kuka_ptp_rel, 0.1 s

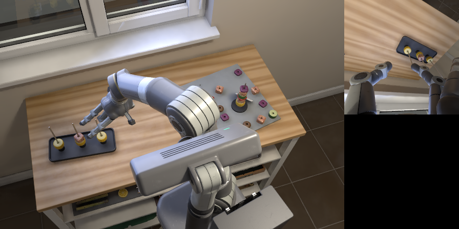R joints -45 9 -31 121 4 41 -102, 538 154 1094, 26 13 -96, -12 99 11, 50, tips 0 -37 176, 30 125 157, 0 35 178, -30 122 160. Torso joints 815. Base. Camera -228 314 2266, 48 -26 -84, -48 -88 0

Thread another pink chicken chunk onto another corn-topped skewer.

PTP_REL {A1 2.11, A2 -0.81, A3 -0.80, A4 2.02, A5 0.10, A6 0.80, A7 -1.55}
GRIP(50.0)
